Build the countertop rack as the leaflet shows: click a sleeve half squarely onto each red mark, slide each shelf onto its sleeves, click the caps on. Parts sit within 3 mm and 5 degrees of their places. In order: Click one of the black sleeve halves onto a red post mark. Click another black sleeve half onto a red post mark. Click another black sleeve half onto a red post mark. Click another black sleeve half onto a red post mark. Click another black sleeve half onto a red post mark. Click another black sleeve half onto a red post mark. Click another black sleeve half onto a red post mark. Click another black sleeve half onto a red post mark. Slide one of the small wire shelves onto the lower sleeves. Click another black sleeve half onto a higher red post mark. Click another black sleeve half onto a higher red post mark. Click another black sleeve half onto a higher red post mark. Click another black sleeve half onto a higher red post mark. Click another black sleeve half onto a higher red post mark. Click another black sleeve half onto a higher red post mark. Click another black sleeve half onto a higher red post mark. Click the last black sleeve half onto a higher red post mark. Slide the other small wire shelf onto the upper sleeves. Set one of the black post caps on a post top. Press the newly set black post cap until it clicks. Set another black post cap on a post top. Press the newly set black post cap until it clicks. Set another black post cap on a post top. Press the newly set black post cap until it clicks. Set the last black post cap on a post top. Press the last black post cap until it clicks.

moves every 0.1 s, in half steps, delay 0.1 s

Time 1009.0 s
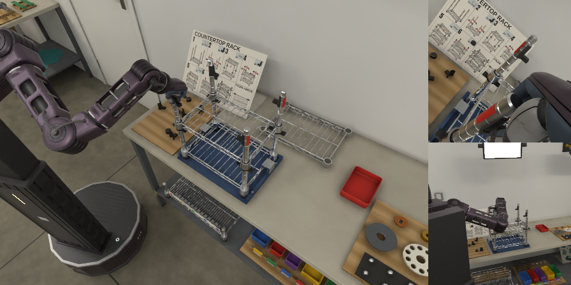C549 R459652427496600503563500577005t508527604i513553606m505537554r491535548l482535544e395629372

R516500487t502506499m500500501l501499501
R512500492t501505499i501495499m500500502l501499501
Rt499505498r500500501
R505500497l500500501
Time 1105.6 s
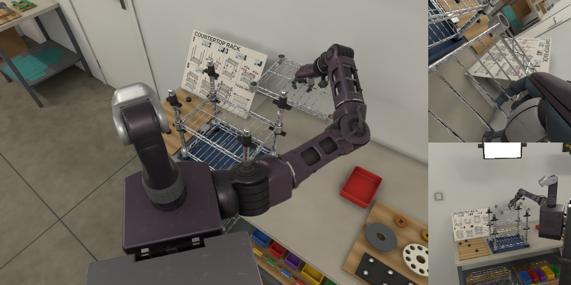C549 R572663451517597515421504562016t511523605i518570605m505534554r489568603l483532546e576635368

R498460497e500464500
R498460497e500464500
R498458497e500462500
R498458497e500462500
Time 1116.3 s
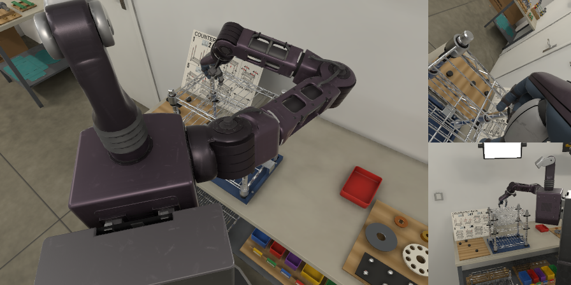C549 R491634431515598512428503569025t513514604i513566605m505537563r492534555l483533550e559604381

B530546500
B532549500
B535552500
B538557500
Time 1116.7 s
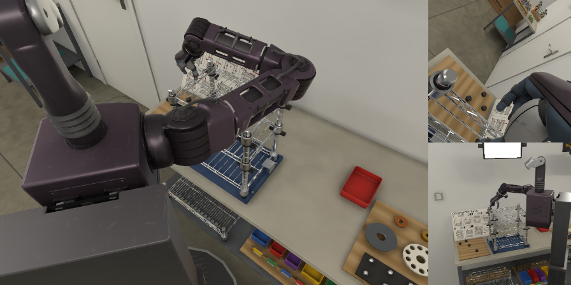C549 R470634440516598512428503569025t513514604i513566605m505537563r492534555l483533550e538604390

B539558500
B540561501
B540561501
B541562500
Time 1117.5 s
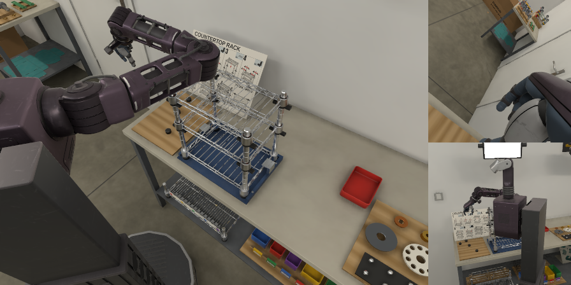C549 R413634463515598512428503569025t513514604i513566605m505537563r492534555l483533550e482604413

B536554500
B533550500
B531546500
B528542500
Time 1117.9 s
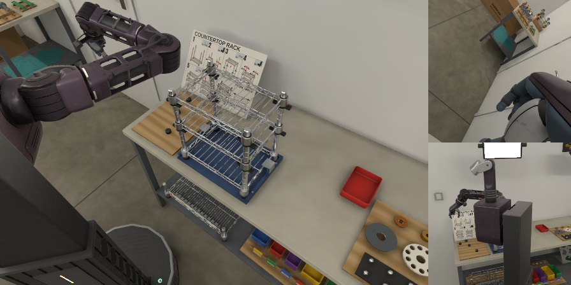C549 R388634474516598512428503569025t513514604i513566605m505537563r492534555l483533550e456604423

B524537500
B521532500
B517525500
B513520500
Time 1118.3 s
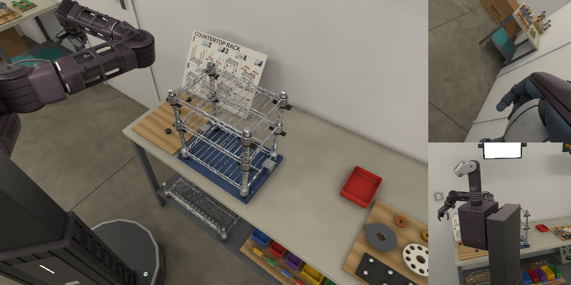C549 R370634481516598512428503569025t513514604i513566605m505537563r492534555l483533550e439604430

B508513500
B505507500
hold
hold
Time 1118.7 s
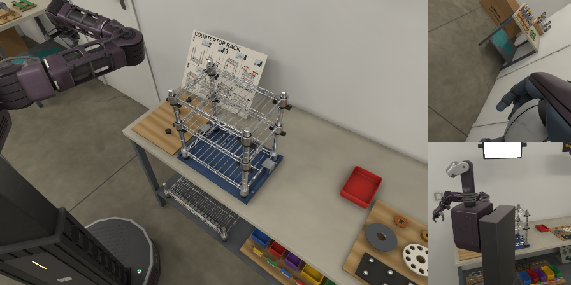C549 R363634484516598512428503569025t513514604i513566605m505537563r492534555l483533550e432604433

hold
hold
hold
hold
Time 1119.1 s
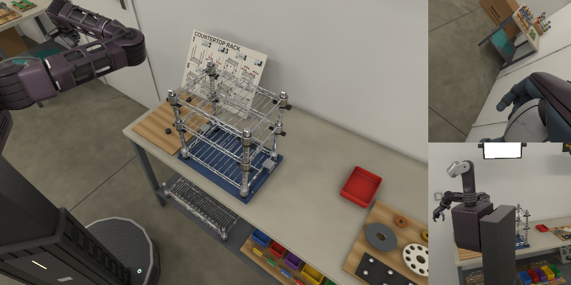C549 R363634484515598512428503569025t513514604i513566605m505537563r492534555l483533550e432604433

hold
hold
R514522496501510502500
R529548493501520502500
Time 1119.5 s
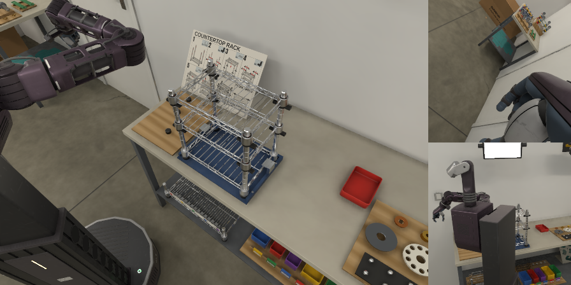C549 R363634484515598512428503569025t513514604i513566605m505537563r492534555l483533550e432604433

R543572489502530503500
R551582486500536504500
R552584485500540504500
R552582485500540504500
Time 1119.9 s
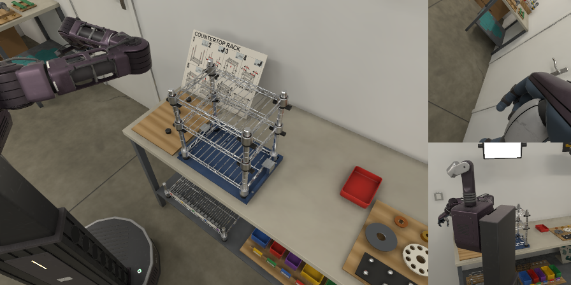C549 R372649482515598509444501583025t513514604i513566605m505537563r492534555l483533550e436607426

R550578485501538502500
R547572484501538502500
R538560485501532502500
R530546488499526503500
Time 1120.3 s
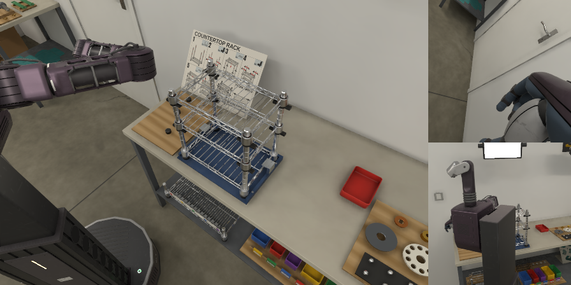C549 R382664479515599505468500595025t513514604i513566605m505537563r492534555l483533550e440609419

R516526492
R505508497
hold
hold
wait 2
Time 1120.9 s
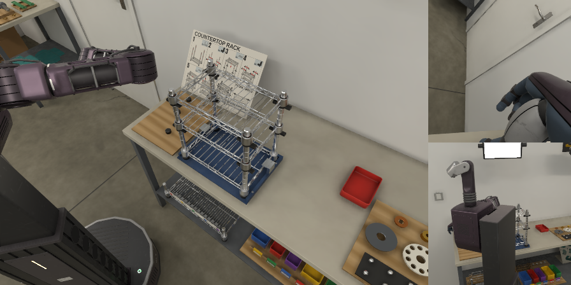C549 R386669478514599504476500597025t513514604i513566605m505537563r492534555l483533550e441610417

hold
Re498516494
hold
Re500526488
Re498528489
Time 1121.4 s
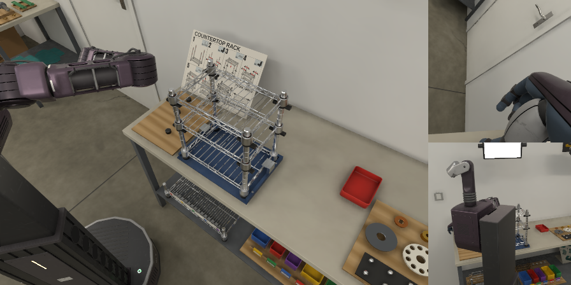C549 R386669478514599504476500597025t513514604i513566605m505537563r492534555l483533550e441612417

Re497532488
Re497534485
R497500499e492536488
Re491540487
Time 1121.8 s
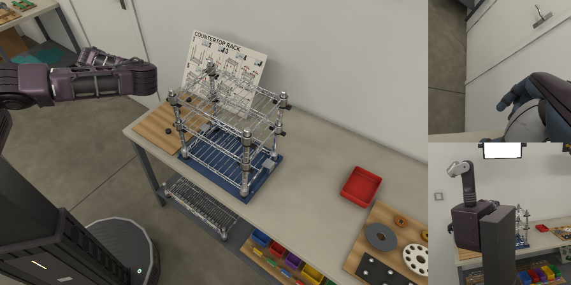C549 R386669478514599504476500597025t513514604i513566605m505537563r492534555l483533550e440618414

Re491538487
hold
hold
hold
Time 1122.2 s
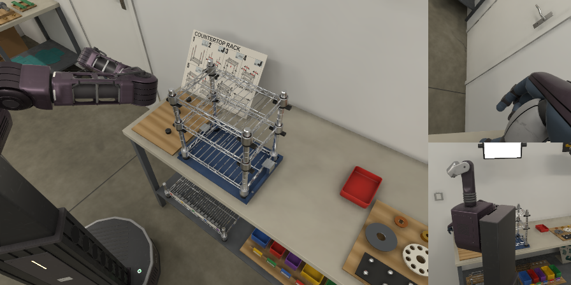C549 R386669478514599504476500597025t513514604i513566605m505537563r492534555l483533550e439625412

R511518495500510500500
R526538493501520502500
R542556487501530502500
R552564485502534503500
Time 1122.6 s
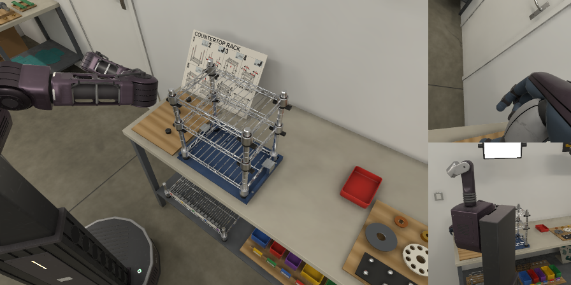C549 R389674477514599503484499599025t513514604i513566605m505537563r492534555l483533550e439626410

R558570484502536503500
R558568484502536506500
R560566482502538506500
R562564481502538506500
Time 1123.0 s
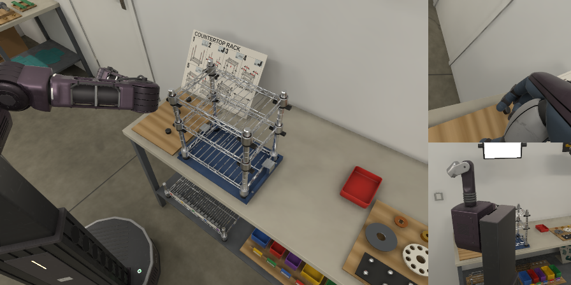C549 R401687474510599501510498600025t513514604i513566605m505537563r492534555l483533550e441627405

R565564479502536503500
R565560479503536505500e503504479
R566558481502536506500e501508480
R568556480502538506500e499514479
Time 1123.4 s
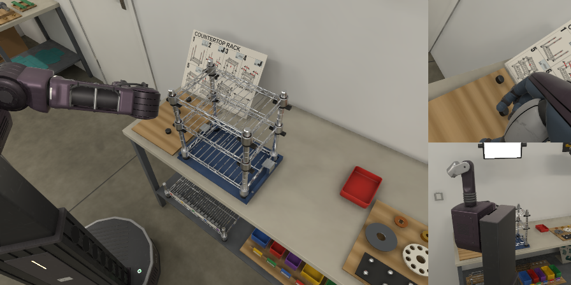C549 R414700470506600500535498594025t513514604i513566605m505537563r492534555l483533550e442628399

R568554480502536506500
R566550481502534506500
R556544483500528504500
R542534487499522503500
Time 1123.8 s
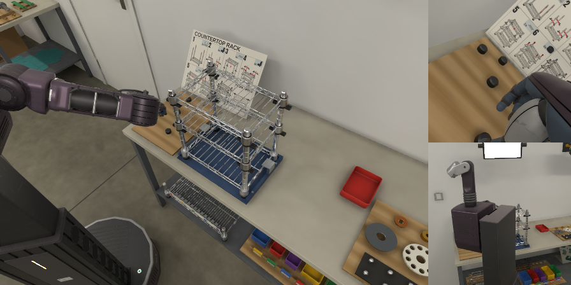C549 R429712466501600500558500581025t513514604i513566605m505537563r492534555l483533550e441632395

R522518493501514502500
hold
R499500498
hold
